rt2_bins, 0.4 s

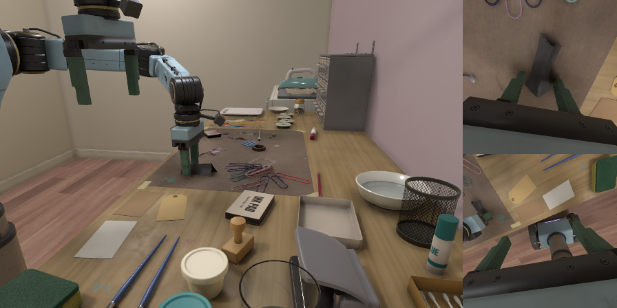R 450 69 249, 0 0 -100, 0 -100 0, 110. L 462 307 18, 0 0 -100, 12 -99 0, 52. Camera 843 -338 312, -35 88 -33, 93 37 -2

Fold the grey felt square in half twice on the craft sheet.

0 128 128 128 128 128 128 0 142 130 134 128 128 128 135
